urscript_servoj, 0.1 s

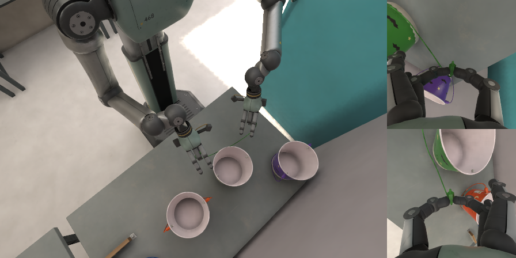R joints 0 9 -8 119 -65 -83 92, 499 -145 174, 50 5 -86, 84 -27 48, 4, tips 0 -12 129, 23 78 145, 0 10 131, -23 78 145. L joints 31 44 -56 107 -51 -48 50, 519 158 112, 43 -16 -89, -38 86 -34, 5, tips 0 13 129, 23 -90 138, 0 -10 131, -23 -90 139. Torso joints 859. Base. Camera 648 -282 1029, -27 21 -94, 62 78 -1
servoj([0.0042, 0.1574, -0.1400, 2.0735, -1.1384, -1.4499, 1.6092]) # right
rq_move(247) # right
set_thumb([0.000, -0.012, 0.129]) # right
set_index([0.023, 0.078, 0.145]) # right
set_middle([0.000, 0.010, 0.131]) # right
set_ring([-0.023, 0.078, 0.145]) # right
servoj([0.5399, 0.7747, -0.9860, 1.8714, -0.8868, -0.8437, 0.8747]) # left
rq_move(246) # left
set_thumb([0.000, 0.013, 0.129]) # left
set_index([0.023, -0.090, 0.138]) # left
set_middle([0.000, -0.010, 0.131]) # left
set_ring([-0.023, -0.090, 0.139]) # left
set_torso([0.859])
set_base([0.000, 0.000, 0.0000])

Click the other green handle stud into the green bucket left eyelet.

servoj([0.0609, 0.2307, -0.1938, 2.0343, -1.0801, -1.4347, 1.6191]) # right
rq_move(255) # right
set_thumb([0.000, 0.010, 0.112]) # right
set_middle([0.000, -0.024, 0.097]) # right
set_ring([-0.023, 0.077, 0.145]) # right
servoj([0.4588, 0.7714, -0.9201, 1.9011, -0.7632, -0.8675, 1.0569]) # left
rq_move(255) # left
set_thumb([0.000, 0.001, 0.121]) # left
set_index([0.023, -0.089, 0.139]) # left
set_middle([0.000, 0.010, 0.117]) # left
set_base([0.000, 0.000, -0.0002])
